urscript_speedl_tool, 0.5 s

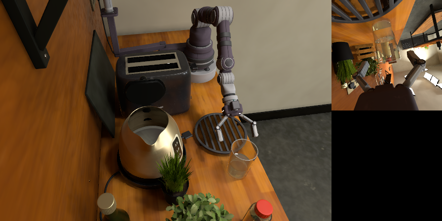R 202 558 420, 13 50 -86, 99 0 15, 92. Camera 662, -1 72 70, 100 2 0

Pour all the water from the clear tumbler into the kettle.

speedl(in_tool([0.010, -0.001, 0.085, 0.00, 0.00, 0.00]), a=5)
rq_move(0)
